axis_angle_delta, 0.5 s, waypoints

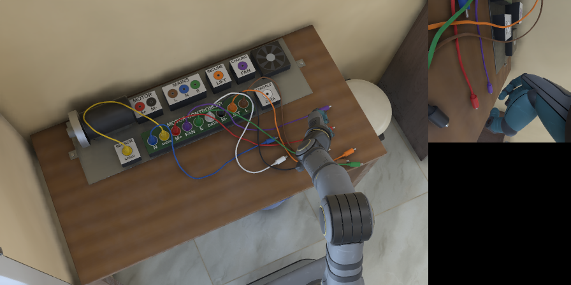R 485 -236 52, -5 -68 -73, 100 -7 0, 11, tips 15 23 91, 14 56 92, 5 36 62. Base. Camera 90 265 1424, 32 -13 -94, -41 -91 -1

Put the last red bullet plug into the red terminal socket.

position: 0.0 -0.7 -5.1; rotation: -0.01 -0.02 1.00 2.0; gripper: 1.1; thumb: 0.0 0.0 0.0; index: 0.0 0.0 0.0; middle: 0.0 0.0 0.0
